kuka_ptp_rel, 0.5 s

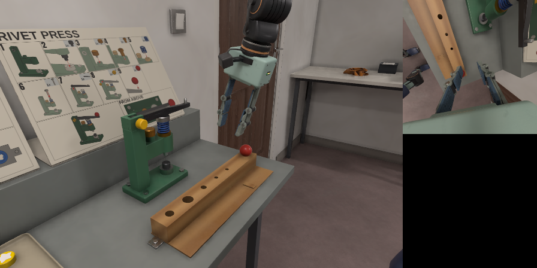R joints -13 30 -19 122 -146 -17 59, 513 -30 144, 28 -2 -96, 96 -6 28, 44. Torso joints 424. Base. Camera 222 540 375, 52 -77 -38, -83 -55 -1

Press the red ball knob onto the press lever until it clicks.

PTP_REL {A1 -4.72, A2 9.85, A3 -13.03, A4 -9.64, A5 1.73, A6 -20.34, A7 -3.11}
